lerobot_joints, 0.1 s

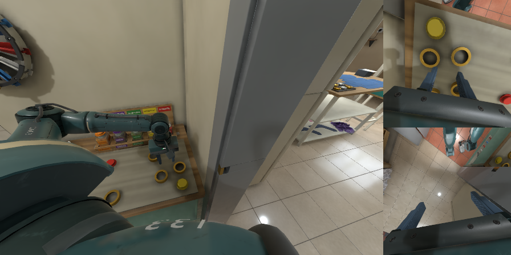R joints -21 134 55 105 136 -99 49, 348 -229 1291, 0 0 -100, 0 100 0, 110. L joints 61 71 -81 121 73 -80 93, 356 306 908, -1 1 -100, -68 74 1, 46. Torso joints 455. Base. Head 29 40. Camera 104 41 1393, 67 36 -64, 48 -88 0
{"right_j1.pos": -21.1, "right_j2.pos": 134.1, "right_j3.pos": 54.8, "right_j4.pos": 105.4, "right_j5.pos": 136.4, "right_j6.pos": -98.8, "right_j7.pos": 48.5, "right_grip.pos": 100, "left_j1.pos": 61.3, "left_j2.pos": 71.4, "left_j3.pos": -80.6, "left_j4.pos": 120.7, "left_j5.pos": 72.8, "left_j6.pos": -80.2, "left_j7.pos": 92.7, "left_grip.pos": 42, "t1.pos": 455.1, "forward.pos": 0.0, "left.pos": 0.0, "turn_left.pos": 0.0, "pan.pos": 28.5, "tilt.pos": 40.2}

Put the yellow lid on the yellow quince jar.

{"right_j1.pos": -21.1, "right_j2.pos": 134.1, "right_j3.pos": 54.8, "right_j4.pos": 105.5, "right_j5.pos": 136.4, "right_j6.pos": -98.8, "right_j7.pos": 48.6, "right_grip.pos": 100, "left_j1.pos": 59.1, "left_j2.pos": 64.6, "left_j3.pos": -81.6, "left_j4.pos": 124.4, "left_j5.pos": 68.1, "left_j6.pos": -82.1, "left_j7.pos": 103.1, "left_grip.pos": 42, "t1.pos": 455.1, "forward.pos": 0.0, "left.pos": 0.0, "turn_left.pos": 0.0, "pan.pos": 28.5, "tilt.pos": 40.1}
